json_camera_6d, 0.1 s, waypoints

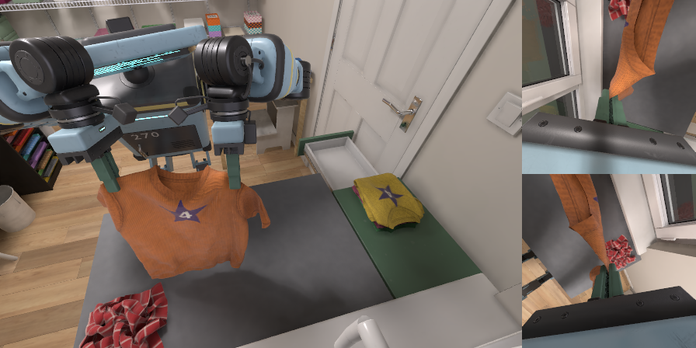R -278 19 456, 9 85 52, 5 51 -86, 3. L -50 14 464, 3 91 42, -4 -42 91, 3. Base. Camera 1553, 0 -69 -73
{"right": {"position": [-0.278, 0.019, 0.456], "rotation": [0.995, -0.104, -0.008, 0.046, 0.514, -0.856], "gripper": 0.003}, "left": {"position": [-0.050, 0.014, 0.464], "rotation": [-0.999, 0.046, -0.019, -0.037, -0.418, 0.908], "gripper": 0.003}, "base": [0.000, 0.000, 0.000]}

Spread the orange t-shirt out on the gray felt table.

{"right": {"position": [-0.267, 0.010, 0.465], "rotation": [0.988, 0.051, -0.146, -0.144, 0.644, -0.751], "gripper": 0.006}, "left": {"position": [-0.043, 0.037, 0.443], "rotation": [-0.989, -0.074, 0.127, 0.146, -0.436, 0.888], "gripper": 0.004}, "base": [0.000, 0.000, 0.000]}
